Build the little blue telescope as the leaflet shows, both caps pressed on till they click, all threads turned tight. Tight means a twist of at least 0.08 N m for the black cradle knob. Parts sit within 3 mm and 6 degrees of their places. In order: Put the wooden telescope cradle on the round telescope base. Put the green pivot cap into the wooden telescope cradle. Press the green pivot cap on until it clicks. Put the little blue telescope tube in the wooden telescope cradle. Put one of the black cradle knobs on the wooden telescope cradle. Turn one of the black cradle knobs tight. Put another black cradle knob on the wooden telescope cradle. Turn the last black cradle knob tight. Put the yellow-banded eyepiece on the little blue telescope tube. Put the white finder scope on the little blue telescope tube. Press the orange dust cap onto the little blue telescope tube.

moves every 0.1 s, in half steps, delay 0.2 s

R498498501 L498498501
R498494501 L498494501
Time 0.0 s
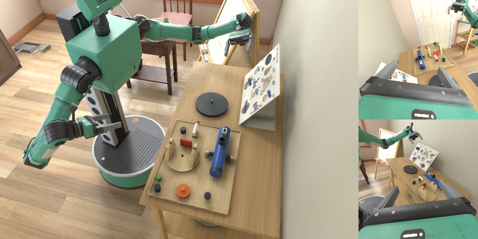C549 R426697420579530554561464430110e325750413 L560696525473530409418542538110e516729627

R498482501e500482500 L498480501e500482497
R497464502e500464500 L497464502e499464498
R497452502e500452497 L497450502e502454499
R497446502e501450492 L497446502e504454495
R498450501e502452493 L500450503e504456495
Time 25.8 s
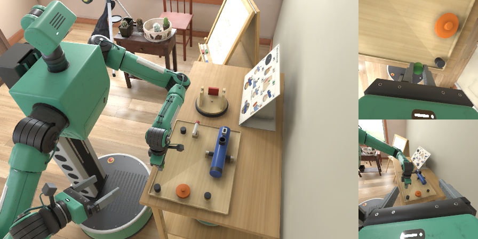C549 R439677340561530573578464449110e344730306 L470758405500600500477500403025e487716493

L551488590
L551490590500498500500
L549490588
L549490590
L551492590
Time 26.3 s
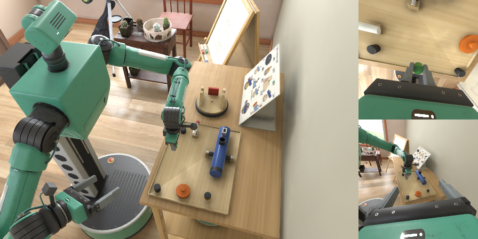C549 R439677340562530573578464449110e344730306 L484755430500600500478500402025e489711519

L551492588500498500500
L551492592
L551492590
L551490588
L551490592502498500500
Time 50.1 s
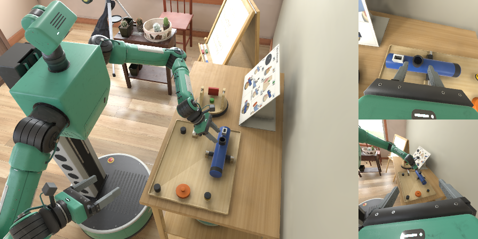C549 R439677340561530573578464449110e344730306 L534751439566573482473500404054e483712540

hold
L516514499500498500500
L530530496
L530532494
L522524496
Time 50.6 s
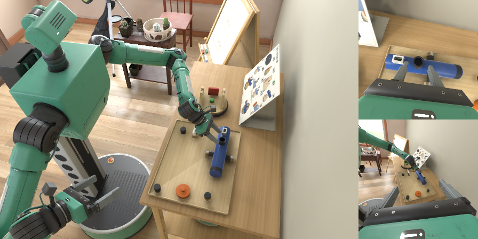C549 R439677340562530573578464449110e344730306 L537754438566573483474500403054e483712540

L514516499
L506508502
hold
hold
L498498502498500500460
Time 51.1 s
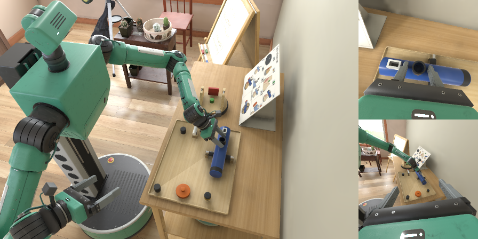C549 R439677340561530573578464449110e344730306 L542759437566573483474500403054e483714537

L498498502498500500460
L500498502500500500460
L500498502500500500490
L498496502500500498490
L498488502500498498490
L498478502
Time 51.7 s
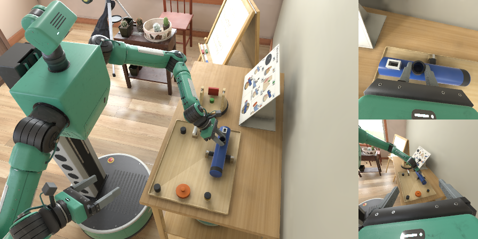C549 R439677340561530573578464449110e344730306 L542759437566573482474500403035e483714537

L500462500
L498454500
L498452502
L498462502
L498478502
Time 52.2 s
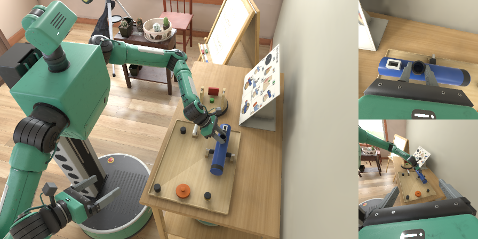C549 R439677340561530573578464449110e344730306 L542753437567573483475500403035e484712537

L498490502
hold
hold
L498468504
L497442510498500500500
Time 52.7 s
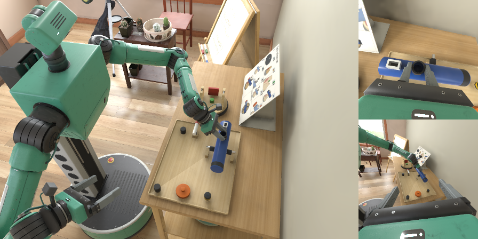C549 R439677340561530573578464449110e344730306 L542748437567572483475500403035e485709538

L495426535
L491428561498498500500
L490438583
L490452599
L488464603500498500500
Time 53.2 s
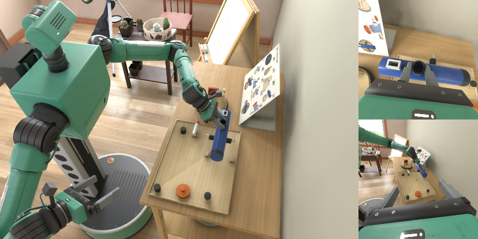C549 R439677340561530573578464449110e344730306 L541733446566573483475500403035e485703544

L486468603500496500500
L486470603
L488472603
L488474605500496500500
L486472605
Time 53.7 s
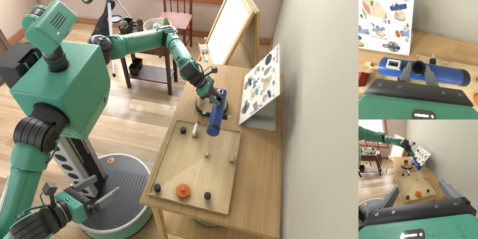C549 R439677340561530573578464449110e344730306 L538724474567573484477500403035e472695568

L486474601
L488474603498498498500
L488476603498496498500
L486480605
L486490605500496500500
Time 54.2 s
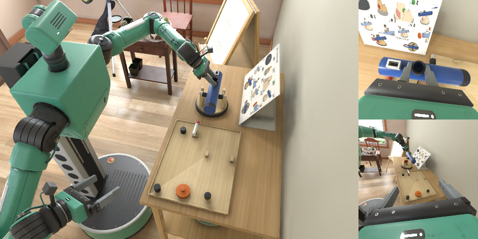C549 R439677341561530573578464449110e344730306 L534718503567573485479499402035e452686589

L488506597
L491528565
L495544533500498500500
L497540510
L496526502
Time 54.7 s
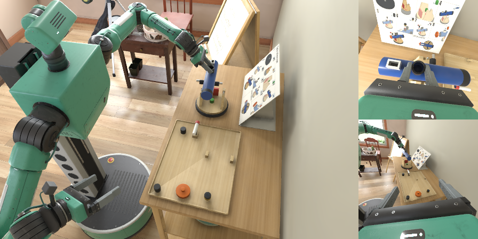C549 R439677341561530573578464449110e344730306 L532721526567573486481500402035e431677600

L496510500
L496502500
hold
hold
hold
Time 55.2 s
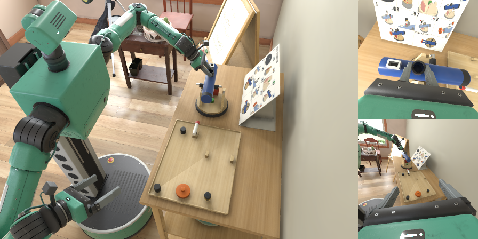C549 R439677341561530573578464449110e344730306 L532727527567573487481500402035e430678600

hold
hold
L496496496
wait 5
L498494500
hold
hold
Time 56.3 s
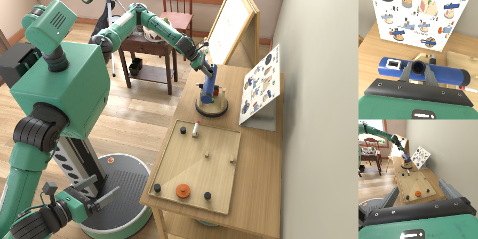C549 R439677341561530573578464449110e344730306 L532727526567573487481500402035e431678600

hold
L512500503500500504500
L527504508501500508500
L529510508501500508500
L521512506500500506500
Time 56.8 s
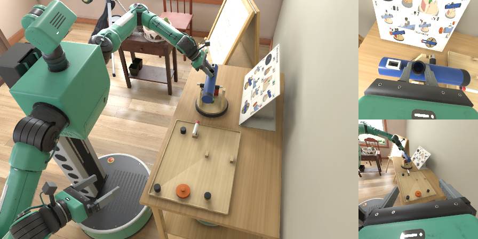C549 R439677341562530573578464449110e344730306 L534728527565575487481500402035e432678600

L508510503500500504500
L500508502
L496506500
L496506500
L498506500
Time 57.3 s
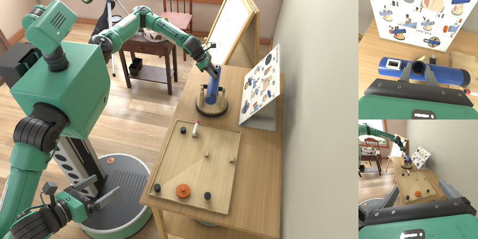C549 R439677341561530573578464449110e344730306 L538732528561578488481500402035e436681598

L498504498
L500500498
L504498498
L502498498500500498500
L498502500500500496500
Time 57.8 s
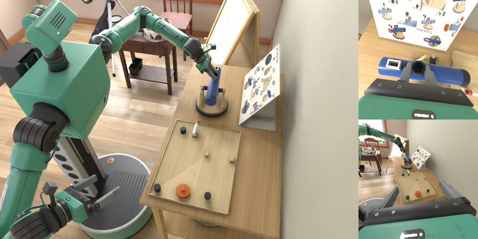C549 R439677341561530573578464449110e344730306 L538734528561578488481500402035e436681597

L494506502497500492500
L492508503497500490500
L490508501497500492500
L492510499
L494510500500500498500
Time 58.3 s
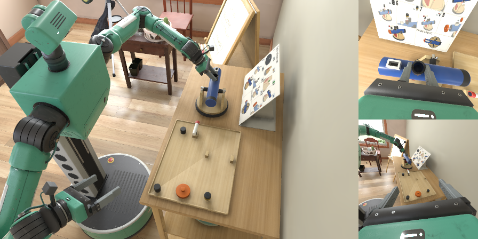C549 R439677341561530573578464449110e344730306 L538736528566574487481500402035e435681598

L496508500
L496504500
L498502500
hold
hold
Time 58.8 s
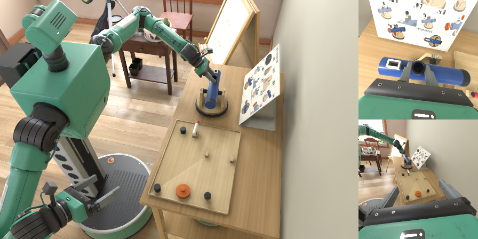C549 R439677341561530573578464449110e344730306 L538739528567573487481500402035e435682598

hold
L498500500500500500519
hold
hold
hold
L488488501
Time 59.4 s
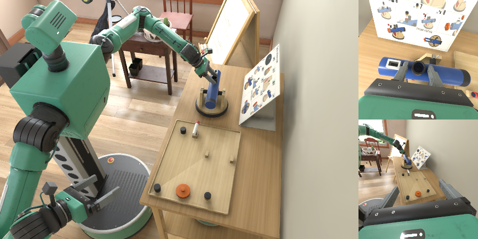C549 R439677341561530573578464449110e344730306 L538739528567573487481500402054e435682598

L470468504
L448454498498496506500
L428452484493490515500
L426468458492484523500
L432496431490480527500e541512485
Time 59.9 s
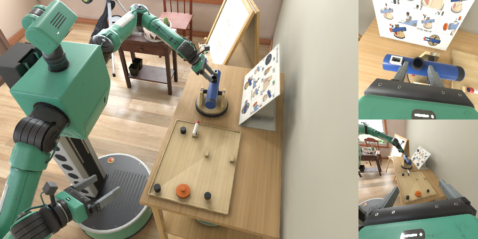C549 R439677341561530573578464449110e344730306 L532734528566574488482499402054e430679600

L443520412490480529494
L449530408492480529500
L451534410492478529500
L453534409494478529500
L455536409496478528500
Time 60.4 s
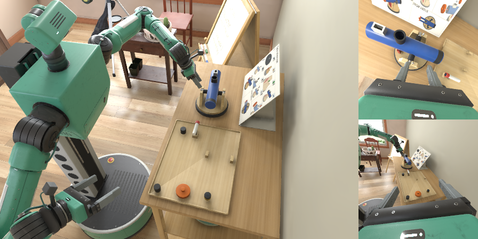C549 R439677341561530573578464449110e344730306 L515734510549587491501489401048e441683595

L455538409496476528500
L455538409496476526500
L455538411498476526500
L455542415500476526500
L458550419500476526500
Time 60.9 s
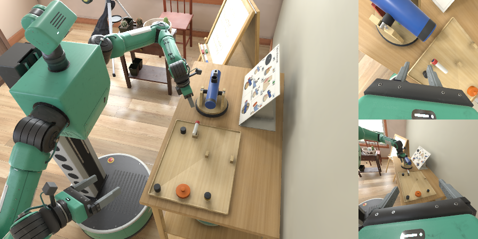C549 R439677340561530573578464449110e344730306 L503744485526596495527488404048e464696577

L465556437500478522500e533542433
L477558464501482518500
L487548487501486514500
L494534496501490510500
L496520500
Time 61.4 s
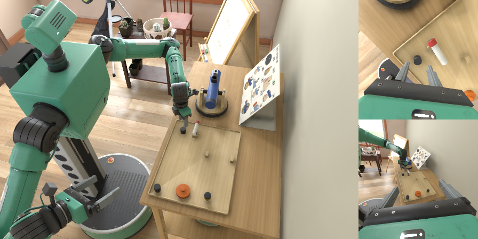C549 R439677340561530573578464449110e344730306 L493758466505600499548497412048e475708558

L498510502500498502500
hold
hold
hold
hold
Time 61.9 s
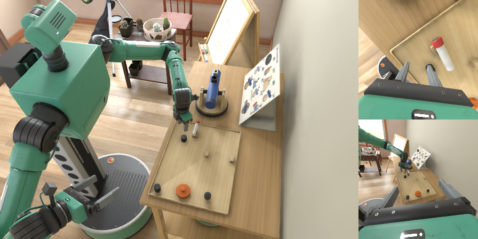C549 R439677340561530573578464449110e343730306 L492764465500600500553500415048e475711557

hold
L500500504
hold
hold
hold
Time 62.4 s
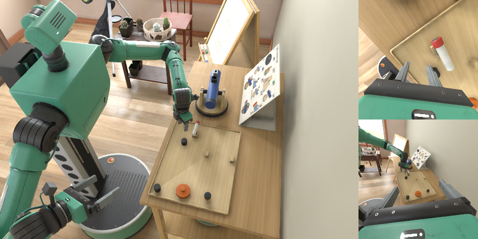C549 R439677340561530573578464449110e344730306 L493764466500600500553500415048e474711557

L498476502
L498452498
L500444480
L503456460
L503494442
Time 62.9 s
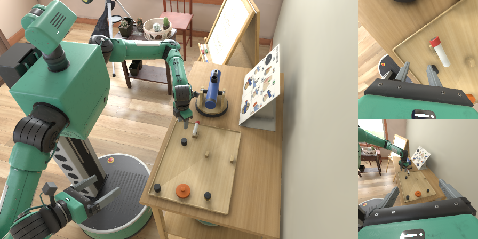C549 R439677340561530573578464449110e344730306 L493758465500600500553500415048e475709557

L505530431
L503544440
L501538456
L500528478
L500520494
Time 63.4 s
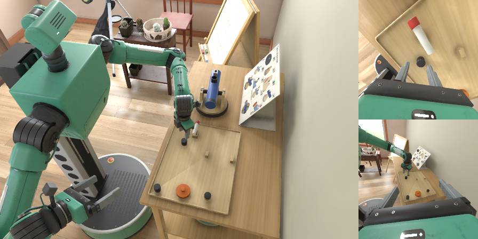C549 R439677340561530573578464449110e344730306 L494761449500600501553501415048e482713542

L500512502
L498506502
hold
hold
hold
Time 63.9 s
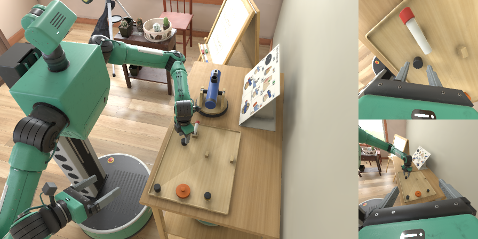C549 R439677340561530573578464449110e344730306 L494765447500600500553500415048e482715539

L498516502
L496534502
L496536502
L498526504
L498516502
L500508502
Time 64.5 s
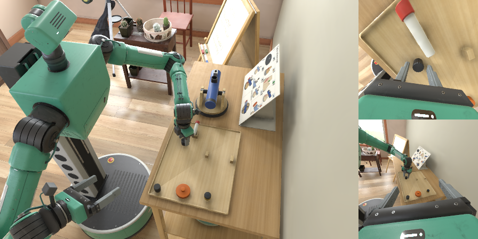C549 R439677340561530573578464449110e344730306 L494771447500600500553500415048e480718539

L500502502
hold
L498498502500500500460
L498498502500500500460
L498498500500500500467
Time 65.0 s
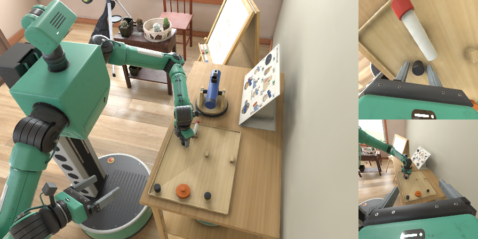C549 R439677340561530573578464449110e344730306 L494774447500600500553500415048e480719539

hold
L500498502
L500490502
L498480502
L498466502
